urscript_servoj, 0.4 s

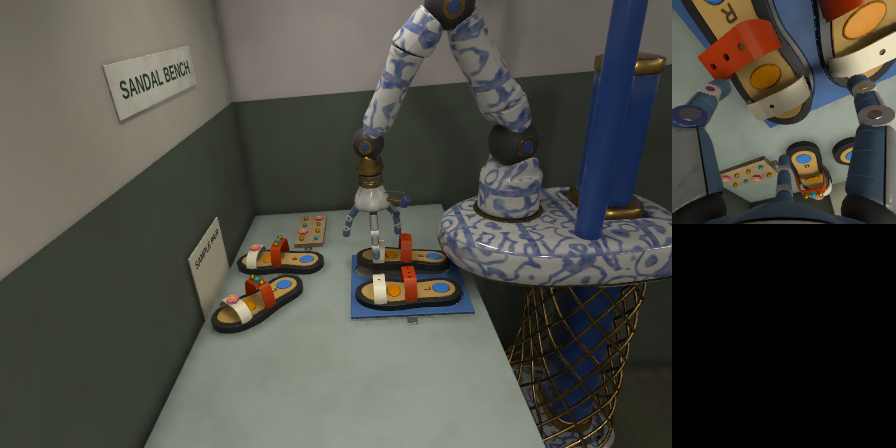R joints -18 23 -20 133 16 26 -45, 390 -2 103, 0 -1 -100, 86 51 -1, 141, tips 0 -72 147, 71 41 147, -71 41 147. Torso joints 572. Base. Camera 403 989 638, 7 -89 -44, -100 -4 -9
servoj([-0.3177, 0.3984, -0.3494, 2.3224, 0.2712, 0.4589, -0.7897])
rq_move(1)
set_thumb([0.000, -0.072, 0.147])
set_index([0.071, 0.041, 0.147])
set_middle([-0.071, 0.041, 0.147])
set_torso([0.572])
set_base([0.000, 0.000, 0.0000])

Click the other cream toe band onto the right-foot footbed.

servoj([-0.2977, 0.3840, -0.3431, 2.3463, 0.2888, 0.4495, -0.8016])
rq_move(0)
set_thumb([0.000, -0.082, 0.144])
set_index([0.068, 0.039, 0.147])
set_middle([-0.068, 0.039, 0.147])
set_base([0.000, 0.000, 0.0001])
